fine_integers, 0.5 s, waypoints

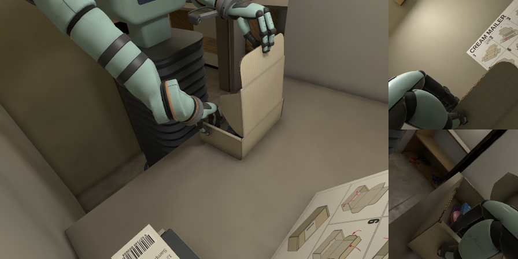R 458 -228 895, 1 14 -99, 5 99 14, 5, tips 13 29 104, 19 46 106, 4 47 105. L 543 -122 1093, 48 -3 -87, -87 6 -49, 0, tips 14 -33 104, 18 -43 105, 7 -43 105. Base. Camera 775 -571 1286, -57 52 -63, 74 66 -12
45845,-22810,89485,763,31311,2182,484,1343,2902,10407,1889,4565,10554,368,4727,10480,54298,-12175,109294,-18784,20058,-5180,0,1353,-3296,10387,1804,-4290,10519,709,-4270,10512,0,0,0

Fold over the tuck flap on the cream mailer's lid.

45793,-22820,89516,757,31310,2185,0,1419,3681,10215,1687,3817,10257,371,4489,10347,51719,-12144,107507,-16673,17843,-8036,0,1677,-6008,8967,1566,-2497,9568,442,-3255,9865,2,-3,-2
